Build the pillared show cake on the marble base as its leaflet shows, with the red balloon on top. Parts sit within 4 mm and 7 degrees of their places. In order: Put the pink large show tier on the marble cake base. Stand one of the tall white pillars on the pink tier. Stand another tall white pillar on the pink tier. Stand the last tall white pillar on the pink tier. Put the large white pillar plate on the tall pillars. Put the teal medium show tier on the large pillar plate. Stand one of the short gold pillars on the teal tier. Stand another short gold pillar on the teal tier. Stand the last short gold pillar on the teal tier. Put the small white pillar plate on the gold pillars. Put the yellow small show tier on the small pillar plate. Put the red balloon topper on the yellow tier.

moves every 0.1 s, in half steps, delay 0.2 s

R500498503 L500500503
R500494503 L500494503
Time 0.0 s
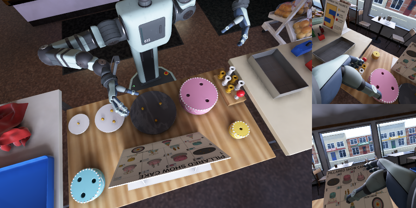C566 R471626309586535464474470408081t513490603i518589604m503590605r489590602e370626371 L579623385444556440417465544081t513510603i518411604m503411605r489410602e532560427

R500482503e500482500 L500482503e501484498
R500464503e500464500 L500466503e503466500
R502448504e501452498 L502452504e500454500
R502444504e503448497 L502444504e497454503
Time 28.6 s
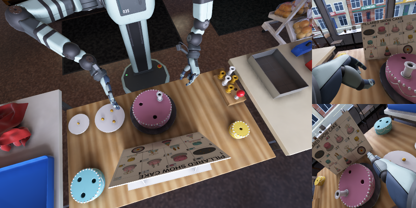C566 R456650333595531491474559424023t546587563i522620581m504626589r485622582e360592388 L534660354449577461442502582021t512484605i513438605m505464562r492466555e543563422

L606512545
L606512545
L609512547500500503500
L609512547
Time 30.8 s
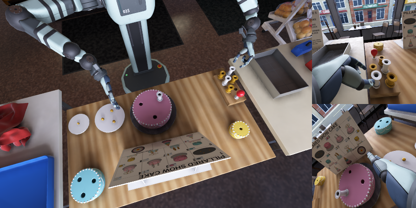C566 R456650333595531491473559424023t546587563i522620581m504626589r485622582e360592388 L607668384445574462443500582021t512484605i513438605m505464562r492466555e579590451

hold
L488518495
L479536488
L476544485
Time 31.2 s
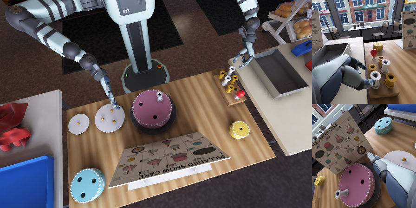C566 R456650333595531491473559424023t546587563i522620581m504626589r485622582e360592388 L606669383445574462443500582021t512484605i513438605m505464562r492466555e579591451

L478540486t500497500i500501500
L482526493500500500500t500494500i500504500
L490512497
Lt500494500i500504500
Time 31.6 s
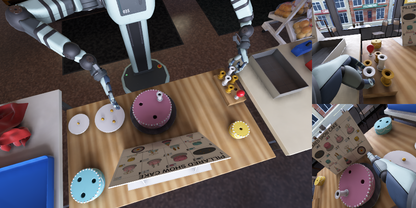C566 R456650333595531491473559424023t546587563i522620581m504626589r485622582e361592388 L601678380445574462443500582017t513481605i513439605m505464562r492466555e579596447

Lt500495500i500504500
Lt500495500i500504500
Lt500495500i500504500
Lt500498499i500501500
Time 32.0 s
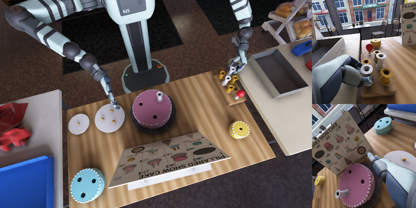C566 R456650333595531491473559424023t546587563i522620581m504626589r485622582e360592388 L601678380445574462443500582009t513475605i513443605m505464562r492466555e579596447

Lt501493498i501506499m500500499r500500499
Lt501489496i502511497m500500497r500500497
Lt501488496i502513496
L497492503m500500497r500500498
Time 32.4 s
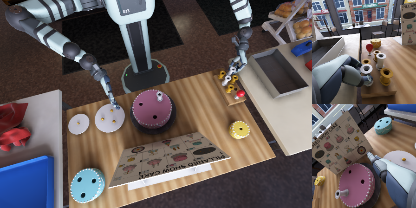C566 R456650333595531491473559424023t546587563i522620581m504626589r485622582e360592388 L601678380445574462443500582007t513473604i513444605m505463561r492466554e579596447

L497470503t501490497i501510497m500500497r500500498
L497442500t501491498r500500498
L497416500i500508498m500500497r500500498
L494404498t501492498r500500498
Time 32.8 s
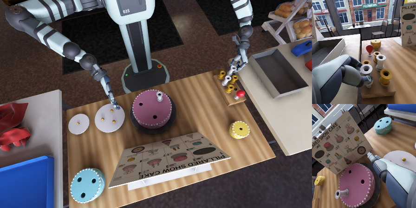C566 R456650333595531491473559424023t546587563i522620581m504626589r485622582e360592388 L601673380445574462443500582007t513473604i514445605m506463557r492466551e578591448

L481400489m500500498r500500498
L461406478i501507498m500500498r500499498
L434432460m500499498
L413464448
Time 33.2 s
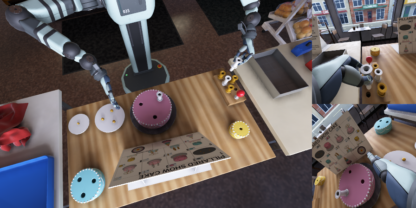C566 R456650333595531491473559424023t546587563i522620581m504626589r485622582e360592388 L599656378445574462443500582007t513473605i513445605m506463555r492466549e575579449

L401484440t500493498r500499499
L400494439e448472446
L400496439e448478443
L400498439
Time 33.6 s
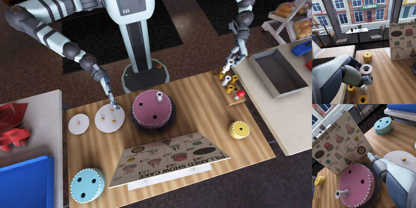C566 R456650333595531491473559424023t546587563i522620581m504626589r485622582e361592388 L578649366445574462443500582007t512473605i513444605m506462553r492464548e562565440

L401498440
L400498439
L402498439
L402498439
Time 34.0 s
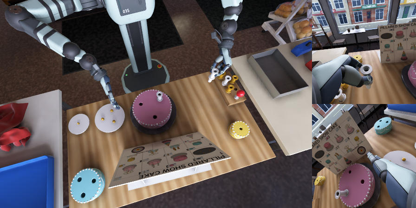C566 R456650333595531491473559424023t546587563i522620581m504626589r485622582e361592388 L560649355445574462443500582007t512473605i513444605m506462553r492464547e554562432

L401500440
L401502440t501493498m500500501r500500501
L402504439
L402506439
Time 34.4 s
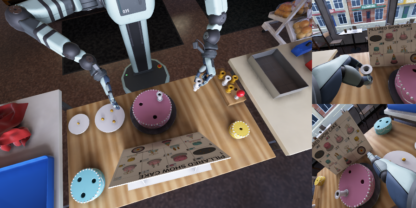C566 R456650333595531491473559424023t546587563i522620581m504626589r485622582e360592388 L539649342445574462443500582007t512473605i513444605m506462553r492464547e541561423

L404508440
L404510440e428528461
L404510440
L403512442
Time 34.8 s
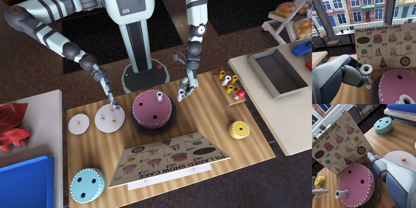C566 R456650333595531491473559424023t546587563i522620581m504626589r485622582e360592388 L516651327445574462443499582007t512473604i513444605m506462554r492464548e524564413

L405510442498500499500
L410510445e462548471
L433508459e480542478
L457504474e493532484
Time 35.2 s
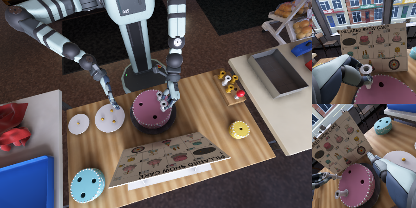C566 R455650333595531491474559424023t546587563i522620581m504626589r485622582e360592388 L495654315445575462443500582007t512473604i513444605m506462554r492464548e512572407

L479500488
hold
hold
hold
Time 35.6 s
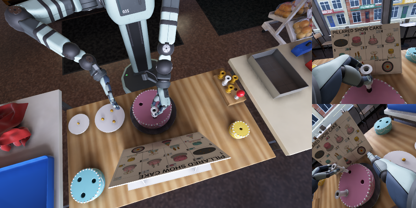C566 R456650333595531491474559424023t546587563i522620581m504626589r485622582e361592388 L489655310445574462443500582007t512473604i513444605m506462554r492464548e511576405

hold
hold
L506500505
hold
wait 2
